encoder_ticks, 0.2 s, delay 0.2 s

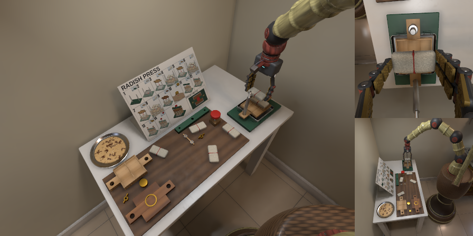R joints -1 30 28 76 1 45 54, 684 19 160, 0 1 -100, 80 60 0, 81. Torso joints 255. Camera 47 335 801, 62 6 -78, -1 -100 -8
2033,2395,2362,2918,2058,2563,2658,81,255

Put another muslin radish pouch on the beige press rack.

2031,2434,2383,2908,2056,2508,2661,80,255
